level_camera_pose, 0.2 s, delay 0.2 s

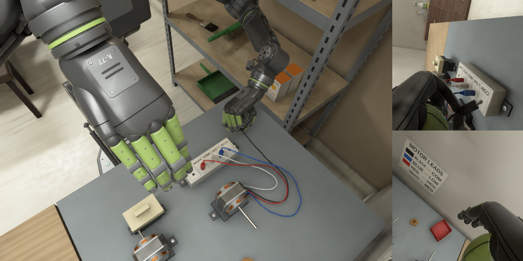R -61 296 178, 0 100 0, 69 0 -73, 96, tips 15 -12 123, 21 106 124, 4 106 125, -13 107 122, -28 104 102. L 116 656 411, 12 81 -57, 96 6 29, 0, tips 18 -36 106, 19 -53 108, 7 -44 67, -10 -42 59, -21 -41 54. Base. Camera 754, -1 84 54, 100 2 0
R485574294500600500569500427096t500500500i500500500m500500500r500500500l500500500 L529664353512581443596506529000t500500500i500500500m500500500r500500500l500500500 B500500500

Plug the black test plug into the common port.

L525662347514561422598503520000t500497499i500503498r500501500
